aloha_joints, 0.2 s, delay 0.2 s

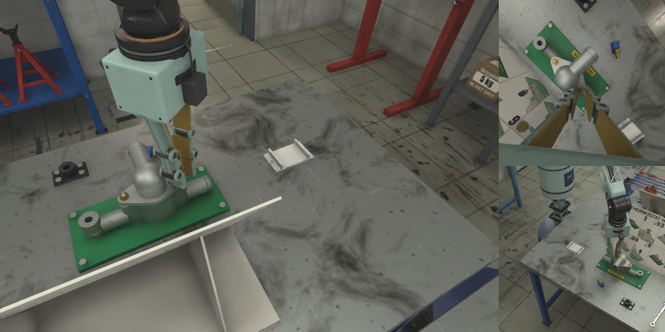R joints 33 58 72 0 50 18, 838 -529 98, 0 0 -100, -77 -63 0, 20. Torso joints 228. Camera 923 -121 538, -33 -60 -73, -88 47 2
[0.579, 1.013, 1.249, -0.004, 0.881, 0.307, 0.11, 0.228]

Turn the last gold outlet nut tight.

[0.586, 1.012, 1.250, -0.003, 0.878, -0.384, 0.11, 0.228]
